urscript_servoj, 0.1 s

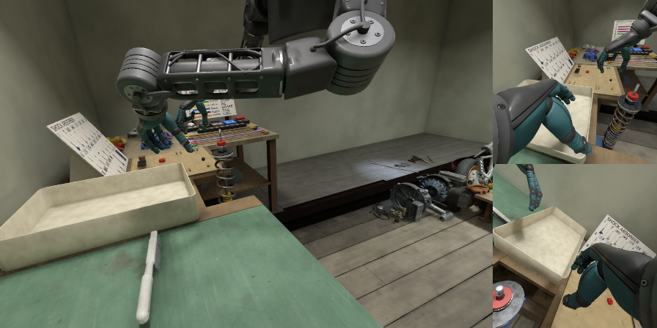R joints 4 34 -45 128 -4 -82 54, 389 -113 1022, 0 0 -100, 100 1 0, 55, tips 15 12 125, 24 81 125, 6 82 126, -10 40 66. L joints 28 32 -35 84 84 -75 -29, 480 128 1032, -43 -25 -87, -51 86 0, 91, tips 15 6 124, 21 -99 125, 4 -100 125, -13 -99 121. Torso joints 571. Base. Camera 517 737 1182, -33 -88 -35, -93 37 -7
servoj([0.0621, 0.5868, -0.7935, 2.2262, -0.0651, -1.4243, 0.9459]) # right
rq_move(110) # right
set_thumb([0.015, 0.012, 0.125]) # right
set_index([0.024, 0.081, 0.125]) # right
set_middle([0.006, 0.082, 0.126]) # right
set_ring([-0.010, 0.040, 0.066]) # right
servoj([0.4830, 0.5640, -0.6102, 1.4717, 1.4703, -1.3139, -0.5069]) # left
rq_move(14) # left
set_thumb([0.015, 0.006, 0.124]) # left
set_index([0.021, -0.099, 0.125]) # left
set_middle([0.004, -0.100, 0.125]) # left
set_ring([-0.013, -0.099, 0.121]) # left
set_torso([0.571])
set_base([0.000, 0.000, 0.0000])

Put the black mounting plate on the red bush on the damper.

servoj([0.0708, 0.6747, -0.7087, 2.1330, 0.0473, -1.2803, 0.9199]) # right
set_middle([0.006, 0.082, 0.125]) # right
servoj([0.4832, 0.5628, -0.6110, 1.4678, 1.4699, -1.3135, -0.5099]) # left
set_index([0.021, -0.100, 0.125]) # left
set_ring([-0.013, -0.099, 0.122]) # left
set_torso([0.572])
